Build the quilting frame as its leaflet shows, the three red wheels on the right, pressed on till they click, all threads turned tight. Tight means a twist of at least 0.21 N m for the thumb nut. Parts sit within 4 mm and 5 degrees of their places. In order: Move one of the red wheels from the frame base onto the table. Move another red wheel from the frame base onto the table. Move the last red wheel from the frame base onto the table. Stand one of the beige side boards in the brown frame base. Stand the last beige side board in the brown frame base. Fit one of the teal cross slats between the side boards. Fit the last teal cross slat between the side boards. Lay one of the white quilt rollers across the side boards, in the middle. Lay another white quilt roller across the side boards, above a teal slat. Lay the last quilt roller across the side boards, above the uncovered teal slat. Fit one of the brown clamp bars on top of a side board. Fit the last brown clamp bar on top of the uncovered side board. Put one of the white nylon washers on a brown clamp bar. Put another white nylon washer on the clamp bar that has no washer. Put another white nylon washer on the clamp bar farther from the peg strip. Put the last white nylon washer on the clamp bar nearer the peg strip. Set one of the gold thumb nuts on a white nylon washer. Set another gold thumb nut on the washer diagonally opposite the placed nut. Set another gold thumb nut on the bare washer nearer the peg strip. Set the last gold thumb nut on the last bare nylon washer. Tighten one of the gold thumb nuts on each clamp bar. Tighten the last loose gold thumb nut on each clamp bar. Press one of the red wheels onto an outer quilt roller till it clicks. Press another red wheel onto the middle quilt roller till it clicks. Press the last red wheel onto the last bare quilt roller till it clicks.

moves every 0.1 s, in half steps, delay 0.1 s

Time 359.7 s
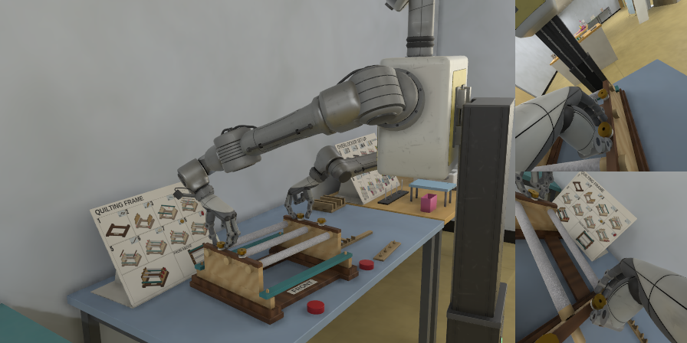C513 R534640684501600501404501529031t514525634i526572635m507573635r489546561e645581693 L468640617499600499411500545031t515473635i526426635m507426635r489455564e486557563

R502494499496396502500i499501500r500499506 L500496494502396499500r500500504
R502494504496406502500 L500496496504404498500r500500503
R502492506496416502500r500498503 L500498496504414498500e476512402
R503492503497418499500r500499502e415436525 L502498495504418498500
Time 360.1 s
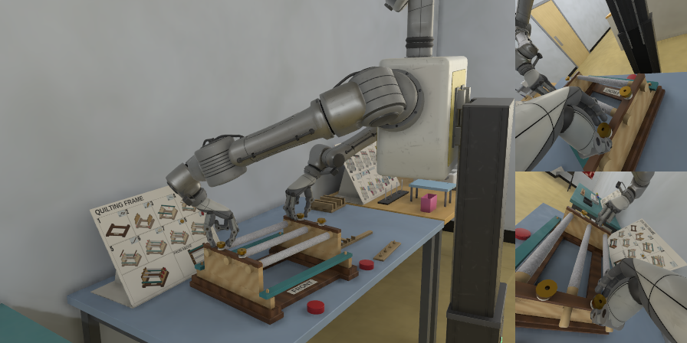C513 R534641683501600501410501456031t515527634i525574635m507574635r489545569e635553709 L467640617499600499403499474031t515473635i526426635m507426635r489456570e478560541

R502492499497414499500 L503498497502414499500
R500492494496408500500 L503498497503410501500
R499492492497402499500 L502498495503404501500
R499494492499400498500 L504498494503402501500e516536418
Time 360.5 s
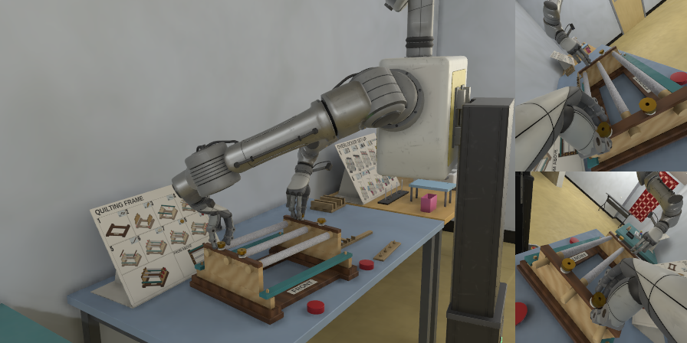C513 R535640684499600501459500409031t515527634i525574635m507574635r489544571e621546712 L467640617499600498443498418031t515473635i526426635m507426635r489457571e475560521

R500496494498400496500 L505498496504404500500e537572428
R500498496498402496500 L506498498504406500500
R498498496501400497500e404512477 L504498500503402503500
R499498498501398497500 L504498500502398504500
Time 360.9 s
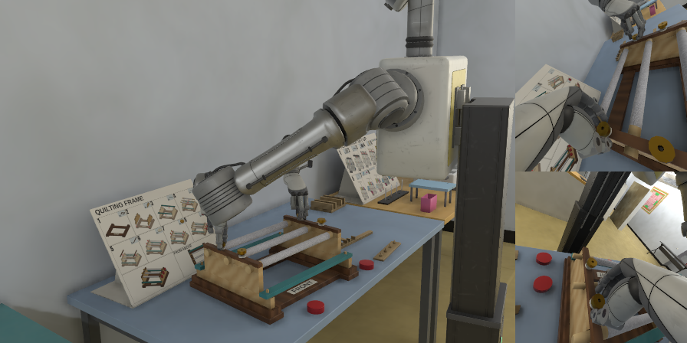C513 R534640684499600499528500404031t515527634i525574635m507574635r489544571e604551709 L467640616501600499509498400031t515473635i526426635m507426635r489457571e480572507

R501496497501394497500 L504498500502394504500
R503498497501394497500e425502475 L504498498502396504500
R501496497504408498500 L504498498500410504500
R499496498504428498500 L504498498500430504500
